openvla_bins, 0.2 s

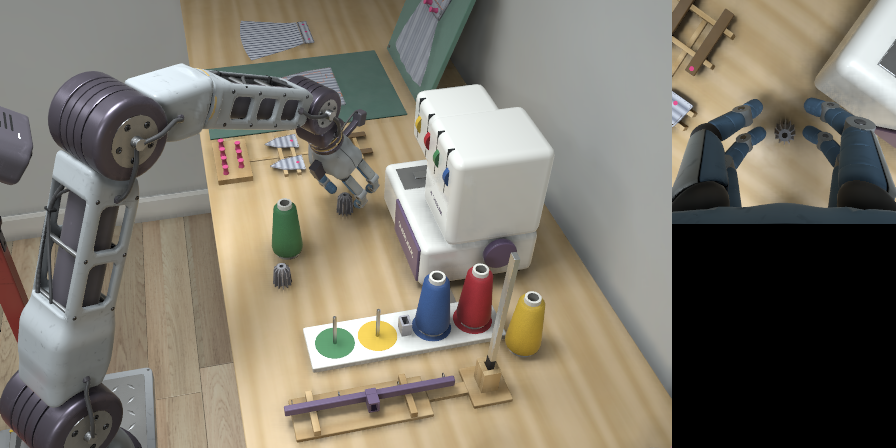R 27 -68 1429, 27 48 84, 75 43 -49, 45, tips 18 -31 147, 18 30 147, -18 31 146, -18 -31 147. Camera 944, -1 -75 -66

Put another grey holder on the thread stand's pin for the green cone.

128 131 131 128 128 128 92 128 128 128 128 128 128 128 128 128 128 128 128
